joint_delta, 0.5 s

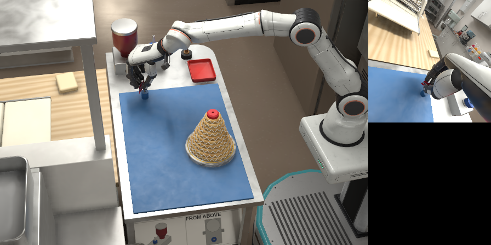R joints 21 31 74 -23 40 8, 783 -281 1019, 6 -3 -100, 85 -52 7, 8, tips 22 51 176, 30 82 178, 5 79 178, -18 78 173, -39 80 155. Torso joints 472. Base. Camera 1013 1255 2384, -18 -68 -71, -97 24 1

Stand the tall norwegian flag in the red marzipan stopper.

R500500502500499501492t499507500i500492500m500495500r500496500l500496500 B500500500
